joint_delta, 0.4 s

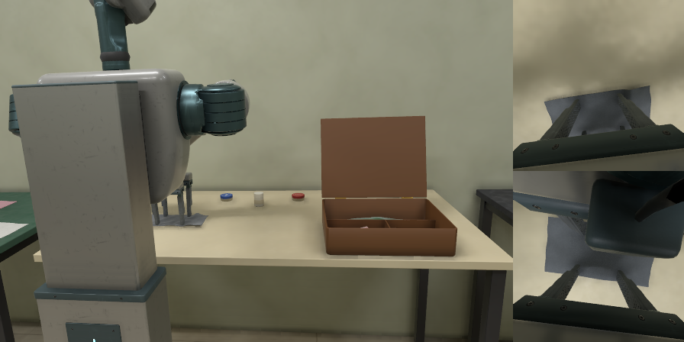R joints 94 -5 -128 91 -92 52 -83, 539 96 17, 8 0 -100, 1 -100 0, 88. L joints 74 22 -94 81 -100 80 61, 632 96 18, -8 0 -100, 0 -100 0, 88. Torso joints 757. Base. Camera -830 -437 535, 96 13 -23, 13 -99 -4

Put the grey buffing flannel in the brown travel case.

R494499498495498498498500 L494497498492496494496500 B500500500
